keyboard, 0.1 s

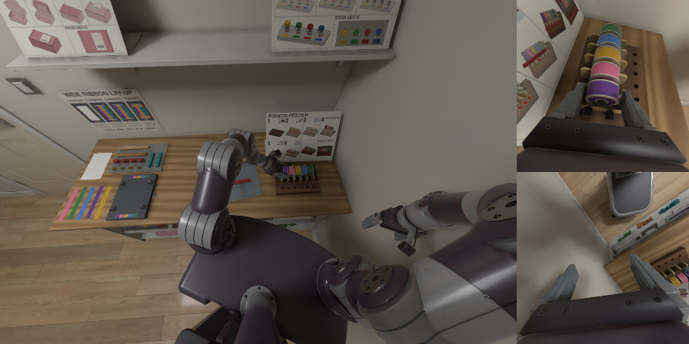R 417 602 130, 0 100 0, -93 0 36, 94. L 142 834 505, 76 64 4, 6 0 -100, 66. Base. Head 21 59. Camera 910, 0 86 51, 100 0 0

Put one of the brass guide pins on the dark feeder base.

L> r8
